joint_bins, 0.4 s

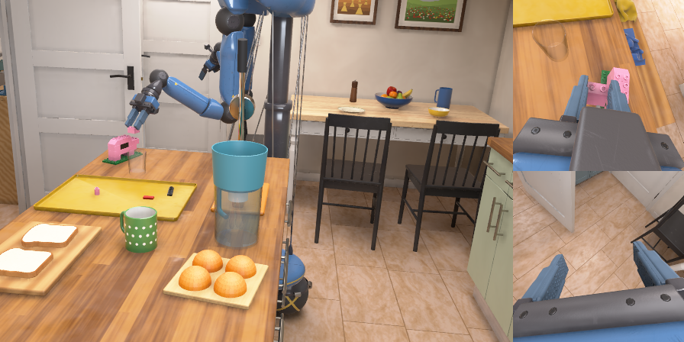R joints 55 -9 144 0 -87 152, 311 -540 202, 43 -60 -67, -54 -77 34, 94. L joints 24 -7 130 -31 -86 36, 392 482 139, 26 68 -69, 93 -36 0, 30. Torso joints 765. Base. Camera -237 2289 599, 8 -95 -32, -99 -10 5

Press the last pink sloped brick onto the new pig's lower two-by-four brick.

128 128 128 128 128 128 255 88 132 116 104 113 164 1 128 128 128 128
